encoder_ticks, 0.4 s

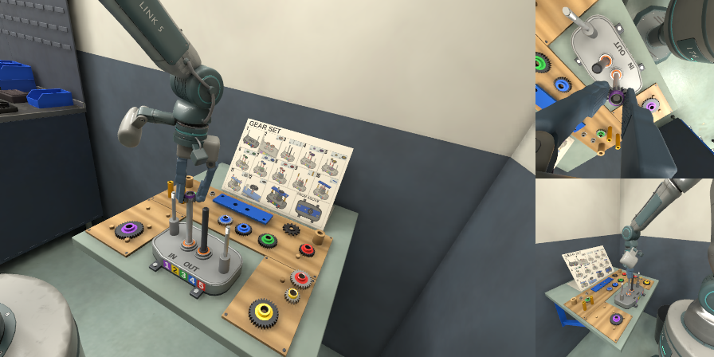R joints 33 11 123 4 51 -52, 371 -204 180, -3 8 -100, -29 95 9, 26. Torso joints 198. Base. Camera -104 -390 503, 89 0 -45, 8 -98 16
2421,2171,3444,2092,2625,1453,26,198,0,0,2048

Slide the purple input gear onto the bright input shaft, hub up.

2354,2295,3404,1959,2654,1606,15,198,0,0,2048
